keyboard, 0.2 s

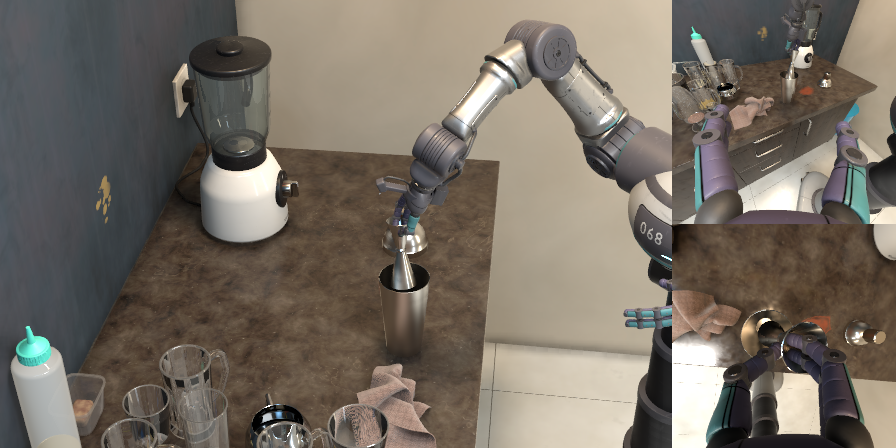R 73 1012 1440, -31 93 17, -10 -21 97, 1, tips 0 -5 95, 8 7 96, -8 7 96. L 386 937 1156, -75 30 59, 63 4 77, 83, tips 0 50 96, 8 -49 97, -8 -49 97. Camera 1249, -2 57 82, 100 3 0

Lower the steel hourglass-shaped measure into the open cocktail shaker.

R> d1 f40 s3 i1 x1
